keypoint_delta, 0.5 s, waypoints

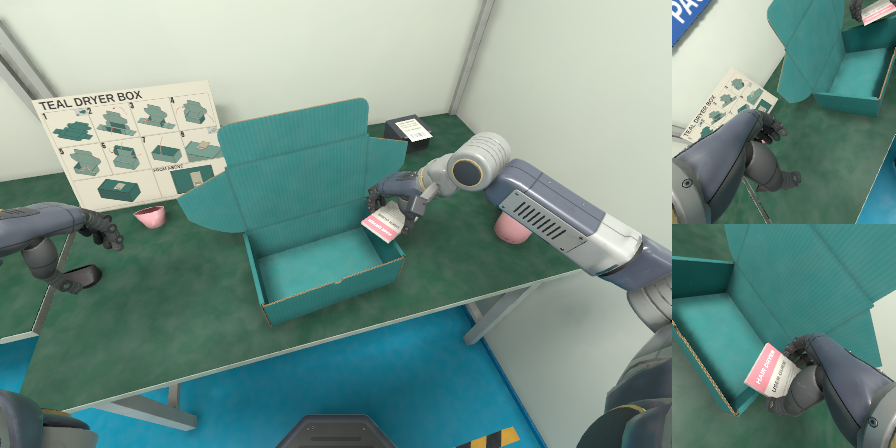R 115 480 410, 0 100 0, -71 0 70, 71, tips 16 6 124, 21 91 125, 4 94 126, -13 87 122, -28 90 109. L -357 374 233, 0 100 -1, -26 -1 -96, 60, tips 15 -9 125, 21 -84 125, 4 -84 125, -13 -85 121, -28 -87 109. Base. Head 0 50. Camera 635, 0 77 64, 100 0 0

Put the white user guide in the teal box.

R411504496467501494531501503t501511500i500490500m500501500r500500500l500501500 L500500500498501496501501504t500499500i500499500m500500500r500500500l500500500 B500500500 E499500
